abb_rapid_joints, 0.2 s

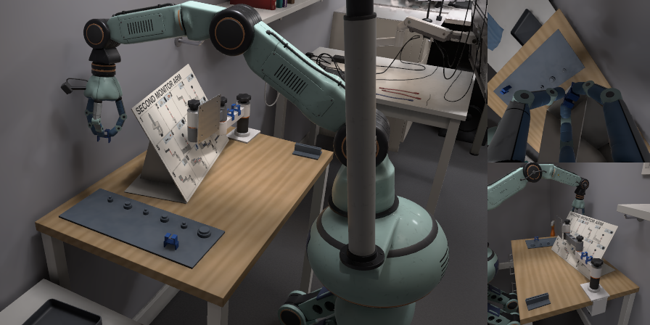R joints -9 41 54 9 75 74, 610 139 979, -2 18 -98, 38 -91 -17, 22, tips 0 -15 143, 19 4 145, -21 6 145. Torso joints 225. Base. Camera -214 1012 1529, 37 -79 -48, -89 -45 5
MoveAbsJ [-8.8,41.0,53.7,9.0,75.5,73.9], vmax, fine, tool0;
g_MoveTo 21.9;
Set_thumb [0.0,-15.4,142.6];
Set_index [19.3,4.3,145.1];
Set_middle [-20.8,5.8,145.1];
Set_torso [225.0];
Set_base [0.0,0.0,0.0];

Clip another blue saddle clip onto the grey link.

MoveAbsJ [-5.7,37.7,52.6,9.3,79.0,74.4], vmax, fine, tool0;
g_MoveTo 5.6;
Set_thumb [0.0,-13.2,142.3];
Set_index [3.8,2.3,138.6];
Set_middle [-6.3,3.3,139.1];
Set_base [-0.1,0.2,0.0];
